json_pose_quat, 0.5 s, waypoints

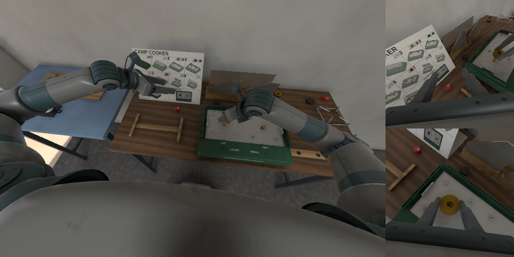R 522 -106 135, 37 21 -90, 52 -86 1, 55. L 577 192 255, 58 -50 -64, -65 -76 1, 71. Base. Head 8 60. Camera 121 10 692, 49 7 -87, 14 -99 0
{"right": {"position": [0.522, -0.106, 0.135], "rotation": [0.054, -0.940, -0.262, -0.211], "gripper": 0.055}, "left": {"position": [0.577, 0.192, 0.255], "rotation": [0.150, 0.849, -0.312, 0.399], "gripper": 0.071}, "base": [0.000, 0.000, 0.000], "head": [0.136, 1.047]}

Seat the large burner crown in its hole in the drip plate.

{"right": {"position": [0.522, -0.106, 0.106], "rotation": [0.053, -0.940, -0.263, -0.212], "gripper": 0.045}, "left": {"rotation": [0.150, 0.848, -0.316, 0.398]}}
